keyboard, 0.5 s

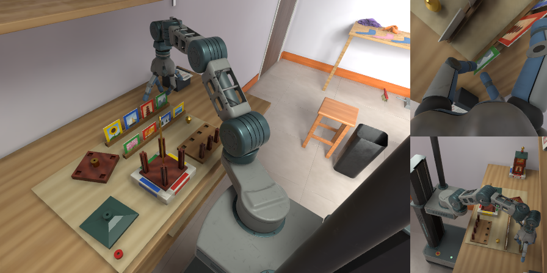R -146 552 881, -1 100 -2, -83 0 55, 17, tips 0 -18 157, 120 0 141, 0 18 157, -122 0 139. Base. Camera 655, 5 68 73, 100 -8 0

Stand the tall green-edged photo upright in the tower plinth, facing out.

> f3 index -1 0 1
